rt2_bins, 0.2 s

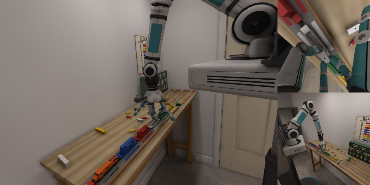R 427 128 57, 3 -8 -100, 39 -91 9, 32, tips 0 -24 146, 109 -36 133, 14 19 146, -14 20 146, -109 -35 133. Base. Camera -109 619 370, 78 -57 -24, -60 -79 -9

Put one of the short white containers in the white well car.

0 124 132 121 128 127 123 208 128 128 128 128 128 128 128 128 128 128 128 128 128 128 128 128 128 128
